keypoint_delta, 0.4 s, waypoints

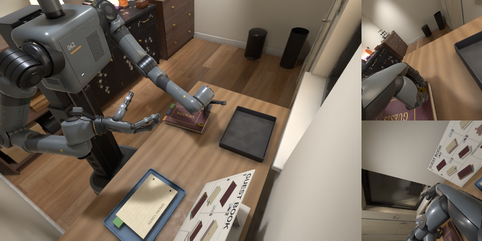R -146 449 483, 65 -21 73, 74 38 -56, 96, tips 17 -13 122, 29 106 123, 6 107 125, -18 107 121. L 103 766 759, 0 100 -5, -13 -5 -99, 14, tips 17 -33 122, 25 -62 124, 6 -65 123, -14 -43 56. Camera 812, -4 73 68, 100 5 0

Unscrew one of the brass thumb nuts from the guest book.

R499500500 L500497500487500495509501504t498505500i500496500m500495500r500501500
